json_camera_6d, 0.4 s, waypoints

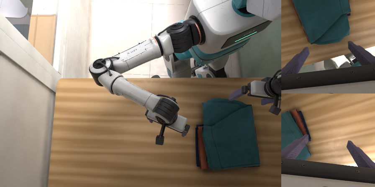R 107 130 974, 12 31 94, -90 -37 24, 125. L 436 25 1005, -9 25 96, -99 -13 -6, 126. Base. Camera 1193, 0 -25 -97
{"right": {"position": [0.107, 0.130, 0.974], "rotation": [-0.421, 0.876, -0.234, -0.899, -0.369, 0.235], "gripper": 0.125}, "left": {"position": [0.436, 0.025, 1.005], "rotation": [-0.112, 0.960, -0.255, -0.989, -0.132, -0.062], "gripper": 0.126}, "base": [0.000, 0.000, 0.000]}

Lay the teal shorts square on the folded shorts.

{"right": {"position": [0.063, 0.106, 0.981], "rotation": [-0.461, 0.859, -0.222, -0.879, -0.406, 0.251], "gripper": 0.128}, "left": {"position": [0.423, 0.020, 1.004], "rotation": [-0.136, 0.958, -0.251, -0.985, -0.158, -0.071], "gripper": 0.126}, "base": [0.000, 0.000, 0.000]}
